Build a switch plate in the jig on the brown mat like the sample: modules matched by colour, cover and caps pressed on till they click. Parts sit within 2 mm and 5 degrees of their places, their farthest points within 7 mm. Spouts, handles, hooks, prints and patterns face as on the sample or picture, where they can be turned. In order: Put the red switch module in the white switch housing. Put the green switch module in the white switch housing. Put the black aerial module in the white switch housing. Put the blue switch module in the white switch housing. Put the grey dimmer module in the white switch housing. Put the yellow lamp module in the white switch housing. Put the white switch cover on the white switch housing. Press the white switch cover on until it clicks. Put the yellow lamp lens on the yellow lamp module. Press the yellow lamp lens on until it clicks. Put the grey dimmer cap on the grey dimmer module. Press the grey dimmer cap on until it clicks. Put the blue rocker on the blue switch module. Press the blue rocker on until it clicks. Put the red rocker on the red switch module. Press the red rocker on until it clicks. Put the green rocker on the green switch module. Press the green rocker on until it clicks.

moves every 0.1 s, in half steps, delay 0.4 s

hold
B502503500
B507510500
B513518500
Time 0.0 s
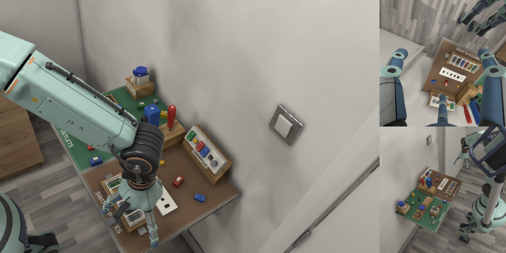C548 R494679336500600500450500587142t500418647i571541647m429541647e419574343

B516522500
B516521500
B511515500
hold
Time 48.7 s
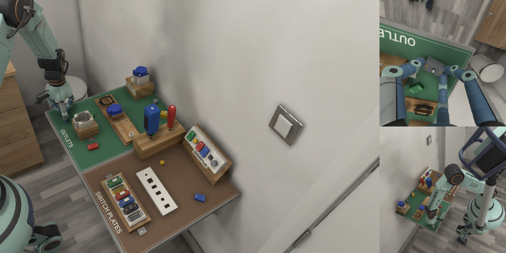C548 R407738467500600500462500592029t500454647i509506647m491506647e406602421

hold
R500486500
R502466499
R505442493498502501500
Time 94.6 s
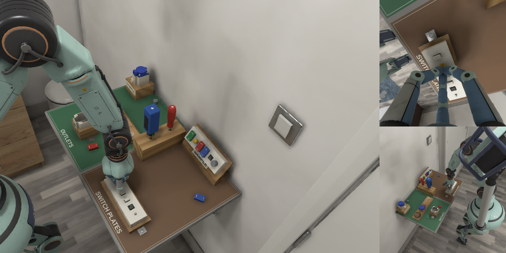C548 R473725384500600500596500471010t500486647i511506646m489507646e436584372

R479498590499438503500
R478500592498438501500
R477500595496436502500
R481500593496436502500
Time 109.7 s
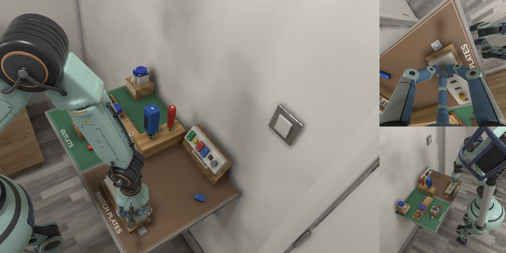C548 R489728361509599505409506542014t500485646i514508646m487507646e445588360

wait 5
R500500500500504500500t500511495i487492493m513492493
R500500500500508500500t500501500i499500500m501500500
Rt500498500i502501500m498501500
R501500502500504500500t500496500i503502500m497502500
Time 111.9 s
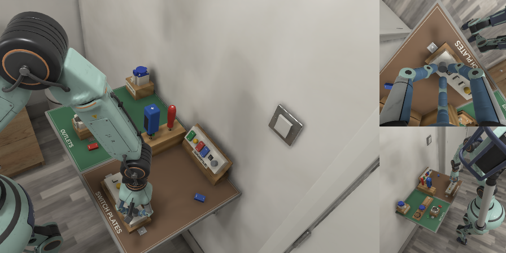C548 R489725361500600500419501559025t500479646i517510646m482510647e445588361

Rt500505500i495497500m505497500
Rt500506500i495497500m505497500
Rt500506500i495497500m505497500
Rt500506500i495497500m505497500
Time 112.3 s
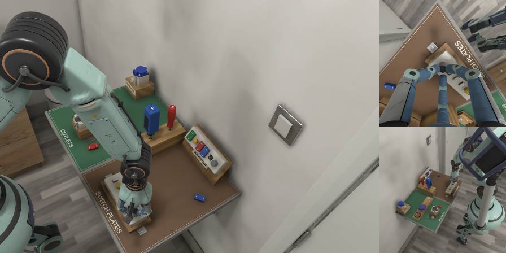C548 R489725361500600500419501558011t500487647i512507647m489507647e445588361

Rt500502499i497499499m503498499
Rt500506497i493496496m507496496
Ri493496496m507495496
hold
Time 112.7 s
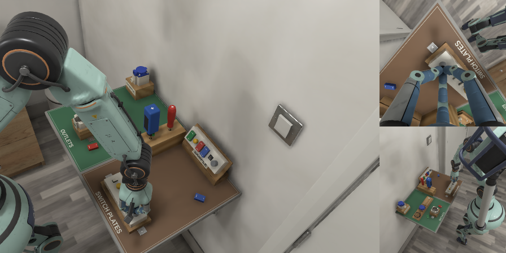C548 R489725361500600500419501558000t500492648i508504648m493504648e445588361

hold
R500502500
hold
R500506500
R500510500
R500514500
R500516500m506497497
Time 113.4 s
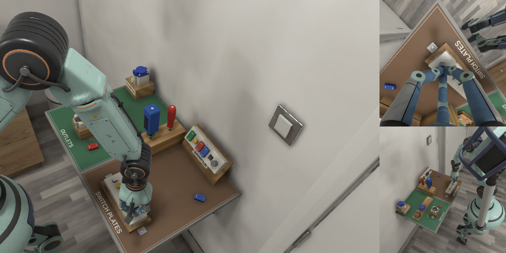C548 R489725361500600500419501558000t500493647i507504647m494504648e445588361

R500520500501500502500t500516491i481489487m519489487
R500524500t500525483i470483475m530482474
R498524501t500530478i465480466m535479465
R497524499m534479466
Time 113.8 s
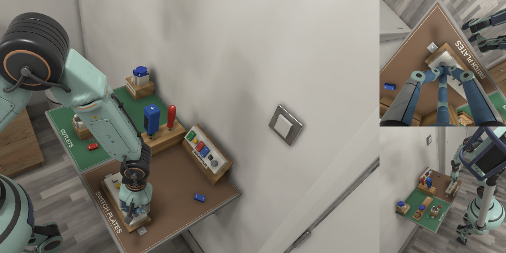C548 R489725361501600500419501558000t500493647i507504647m494504647e445588361

Ri466481468
Rm534479467
hold
hold
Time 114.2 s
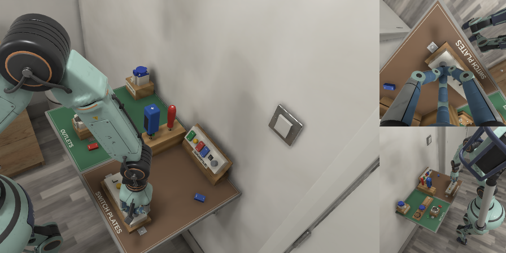C548 R490726362501600500419501558000t500495646i506503646m496504646e446589361

R497508499t500524483i470483473m530482472
R499494498t500507493i487493488m513492488
R500484500t500486500i509506499m490505499
R507480505t500479501i517510501m481510501
R529488517500496500500m482510502
R553498529500490500500
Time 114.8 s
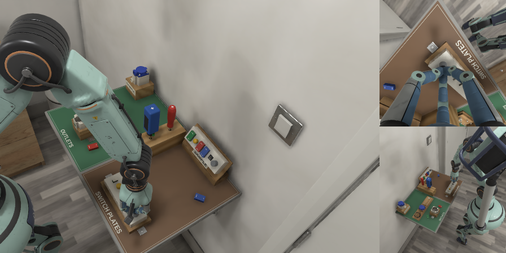C548 R489726362501600500419500558000t500495646i506503646m496504646e445589361

R574508538500486500500t500496500
R587514547500484500500
R592516552500484500500i501501500
R594518551500484500500
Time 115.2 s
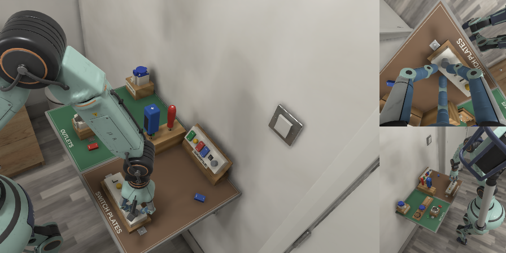C548 R494723364500600500418500557031t500475647i520511647m480512647e446589362

R591518550501484497500
R587518547501484497500
R578516543502486499500
R566514536502488499500
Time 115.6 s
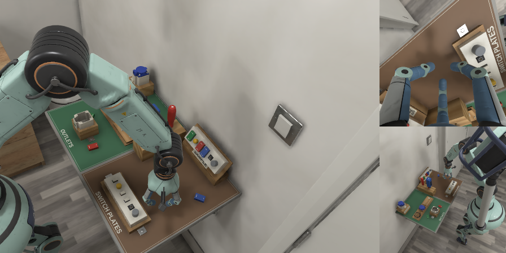C548 R513725374499600500411500546037t500473647i523513647m477513647e457601367

R547510525501492497500
R528506515499494498500
hold
R503502501
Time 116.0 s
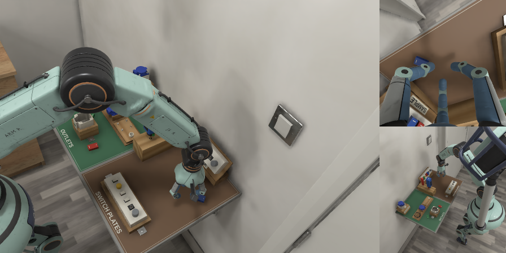C548 R531729384499600500407499536038t500473647i523513647m477513647e466614371

hold
hold
Rt500488500i492495500m508495500
Rt500476502
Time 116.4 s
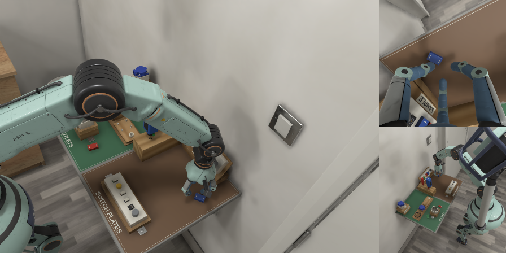C548 R537730387500600500405500532038t500473647i523513647m477513647e468617373

Rt500476501
Rt500477499
hold
Rm501500500
hold
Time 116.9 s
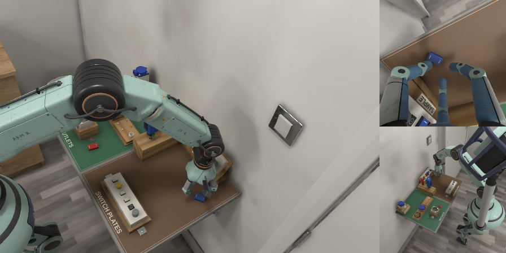C548 R537730386500600500405500532037t500463647i519511647m481511647e468617372

hold
hold
R500508500
R499520498
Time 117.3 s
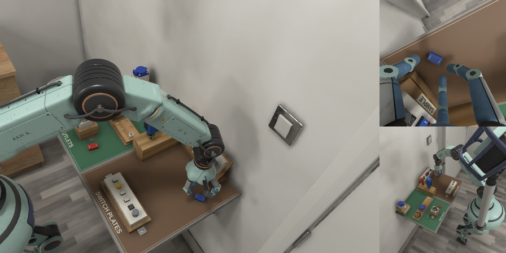C548 R537730386500600500405500532047t500440646i515509647m485509647e467617372

R499530498500498500500
R499534498
R500530500
R500522500
R500516500
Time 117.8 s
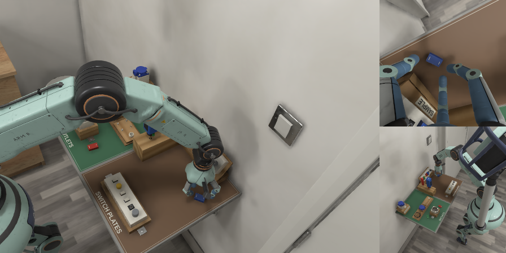C548 R537733386500600500405500532047t500440646i515509647m485509647e468618373

R500510500
hold
hold
hold
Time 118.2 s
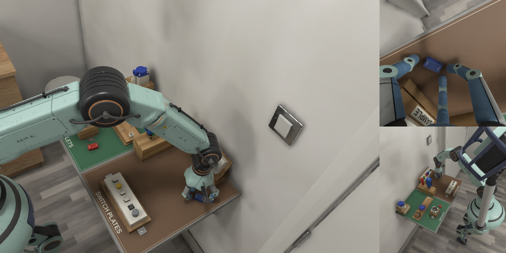C548 R537739386500600500405500532047t500440646i515509647m485509647e470623373

Rt500519500i493496500m507496500
hold
hold
hold
Rt500504500i498498499m502498499
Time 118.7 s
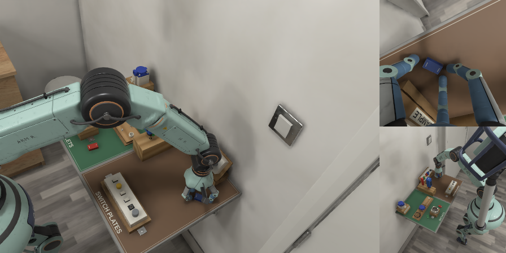C548 R537739386500600500405500532044t500443647i514508647m486508647e470623373

Rt500506500i497497498m503497498
Rt500508500i496497497m504496497
Rt500509499i495496496m505495496
Rt500510498i495495495m505494496
Rt500511497i495494495
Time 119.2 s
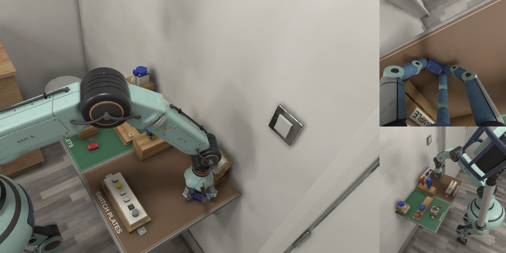C548 R537739386500600500405500532028t500457647i510506648m490506647e470623373

hold
hold
R498492501500502500500
R494482501500506500500
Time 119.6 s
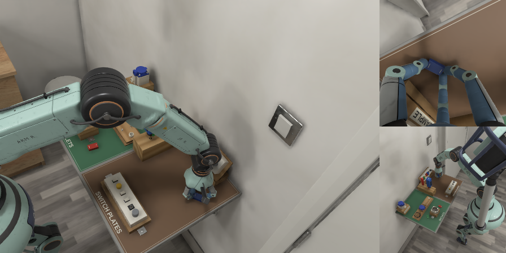C548 R537739386500600500405500532025t500458647i508506646m492506646e470623373

R482478500500520500500
R470480502500534500500
R459484503500546500500
R450484503500558500500
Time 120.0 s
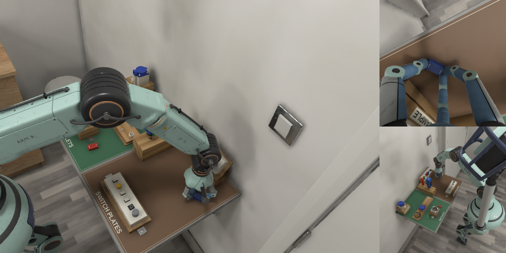C548 R536739386500600500405500532025t500458647i508506645m492506646e470622373

R447486503500562500500
R446486501501562502500
R446488501501564502500
R447488498500564500500
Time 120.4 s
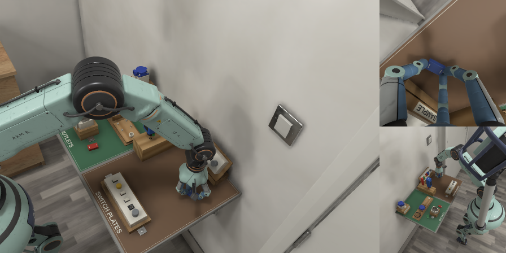C548 R529734387500600500419500559025t500458647i508506645m492506646e465613373

R446488496500564500500
R446488492501562502500
R449488488501562502500
R450488485498564501500
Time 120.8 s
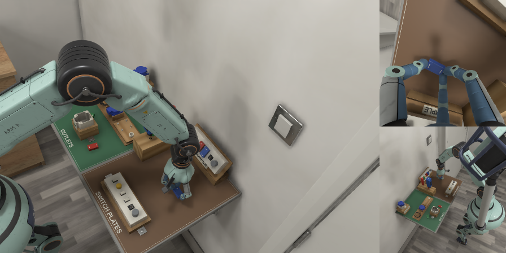C548 R517731387500600500455500589025t500458647i508506645m492506646e459605374

R451488483498564501500
R451488480501562502500
R453488475501562502500
R453490475500562500500
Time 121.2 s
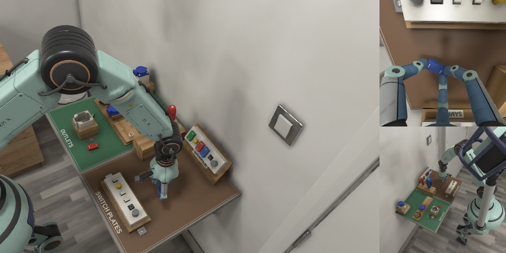C548 R507729386501600501495499600025t500458647i508506645m492506646e454599373

R454492476500558500500
R457494477499556503500
R466498482499546503500
R475504486500534500500
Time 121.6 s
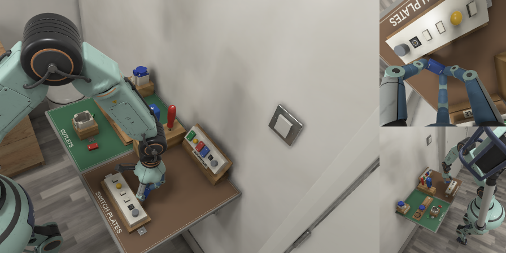C548 R495726380500600500548500588025t500458647i508506645m492506646e447591370

R485510492500520500500
R494514497498508501500
hold
R500504500500500500500
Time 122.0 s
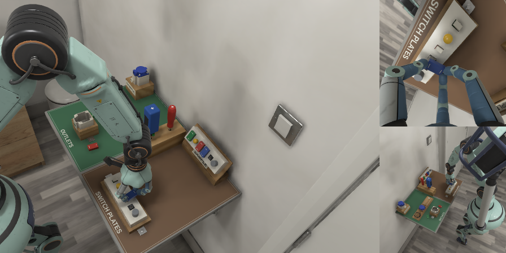C548 R486726376500600500577500564025t500458647i508506645m492506646e443588368

hold
hold
hold
R502502499
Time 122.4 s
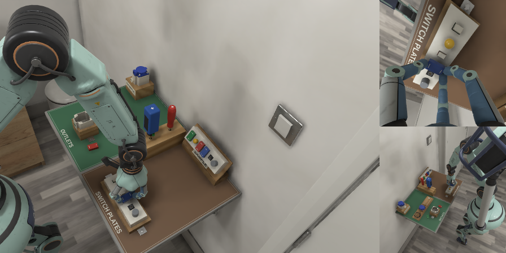C548 R485728375500600500581500558025t500458647i508506645m492506646e444589368

R504504498498498501500
R502504499
R500504500
R500504500
R500504500
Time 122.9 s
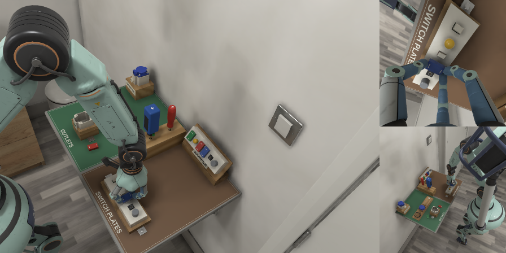C548 R485728375500600500581500558025t500458647i508506645m492506646e444589368

R500504500
hold
hold
hold
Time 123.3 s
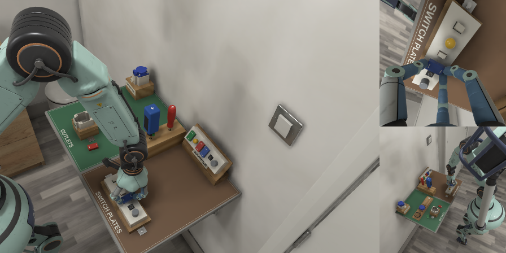C548 R485729375499600499581501559025t500458647i508506645m492506646e445590369

hold
Rt500478499i508504499m492504499
Rt500472498
Rt500473497i508505499m492505499
Rt500486498i506504501m494504501
R500502500t500502501i501501502m499501501
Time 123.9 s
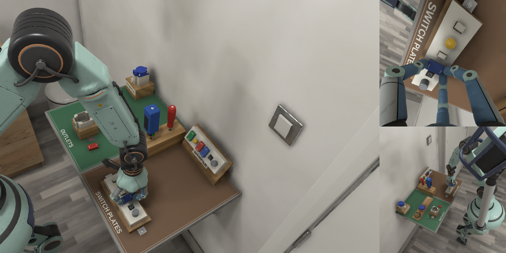C548 R485729375500600499581501559025t500458647i508506645m492506646e446590369

Rt500508502i500499502m501499501
R500500500t500509502i498498502
Rm501499501
Rt500503500
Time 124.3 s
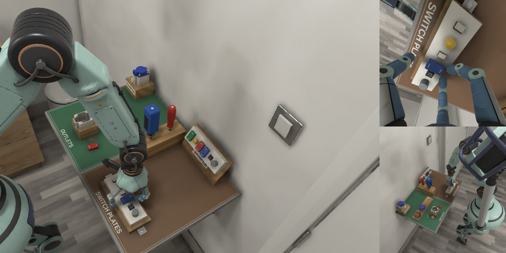C548 R485729375500600499581501559056t500430644i516510644m483510645e446590369

hold
hold
hold
R500494500
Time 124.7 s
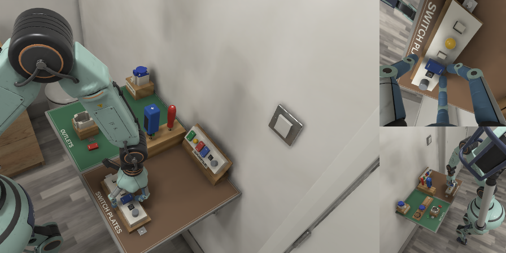C548 R485730375500600499581501559047t500440646i515509647m485509647e446590369

R500486500
R504482503
R511484508502500499500
R523488518
R532496526
R532502526
